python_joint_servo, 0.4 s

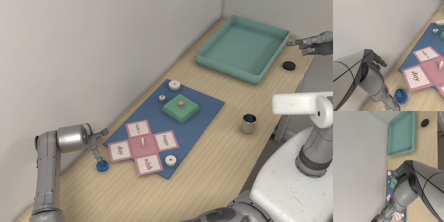R joints -30 72 86 133 -72 77 -46, 332 -369 1246, 68 73 -7, 53 -55 -65, 71, tips 9 -10 133, 16 108 136, 7 47 80, -11 44 72. L joints 54 62 -45 89 -99 57 -161, 674 223 909, -8 -24 -97, -95 31 0, 74, tips 9 10 133, 16 -112 134, 7 -47 80, -11 -44 71. Torso joints 642. Base. Camera -59 542 1850, 52 -47 -71, -68 -74 -1
right.servo_j([-0.523, 1.264, 1.493, 2.314, -1.259, 1.337, -0.796])
right.gripper.move(0.071)
right.move_thumb(0.009, -0.010, 0.133)
right.move_index(0.016, 0.108, 0.136)
right.move_middle(0.007, 0.047, 0.080)
right.move_ring(-0.011, 0.044, 0.072)
left.servo_j([0.934, 1.087, -0.777, 1.546, -1.720, 0.996, -2.818])
left.gripper.move(0.074)
left.move_thumb(0.009, 0.010, 0.133)
left.move_index(0.016, -0.112, 0.134)
left.move_middle(0.007, -0.047, 0.080)
left.move_ring(-0.011, -0.044, 0.071)
torso.move(0.642)
base.move(0.000, 0.000, 0.000)

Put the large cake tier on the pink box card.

right.servo_j([-0.337, 1.246, 1.130, 2.309, -1.006, 0.980, -0.544])
right.move_index(0.017, 0.112, 0.134)
right.move_middle(0.007, 0.047, 0.081)
right.move_ring(-0.011, 0.043, 0.072)
left.move_index(0.017, -0.113, 0.135)
left.move_middle(0.007, -0.047, 0.081)
left.move_ring(-0.011, -0.043, 0.072)
